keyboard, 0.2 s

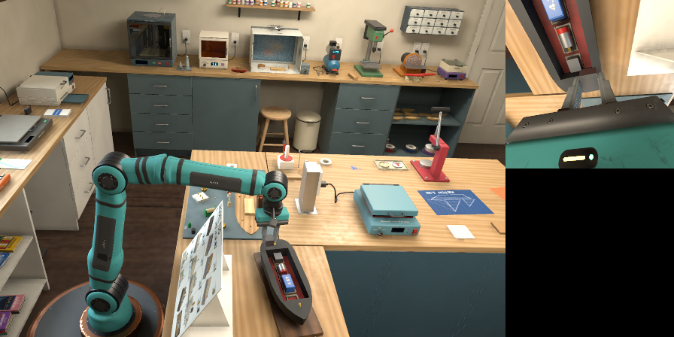R 121 972 1166, 0 100 1, -98 0 -20, 30. Base. Camera 1127, 3 51 86, 100 -6 0

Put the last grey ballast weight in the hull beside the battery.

> d21 f8 s49 x8
